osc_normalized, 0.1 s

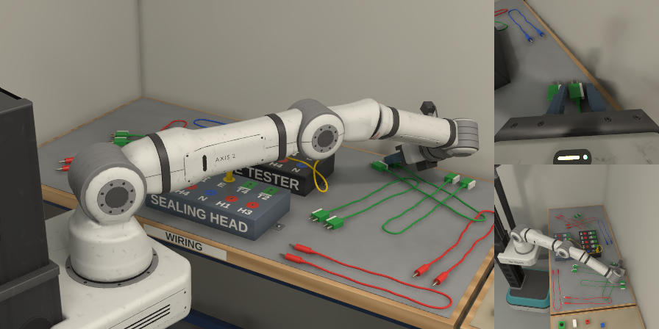R 821 -89 23, 20 80 -56, 97 -25 -1, 35. Base. Camera -632 -1001 805, 65 63 -43, 70 -71 2

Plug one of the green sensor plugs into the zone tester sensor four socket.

[0.003, 0.004, -0.019, 0.000, 0.000, 0.000, 0.36, 0.000, 0.000, 0.000]
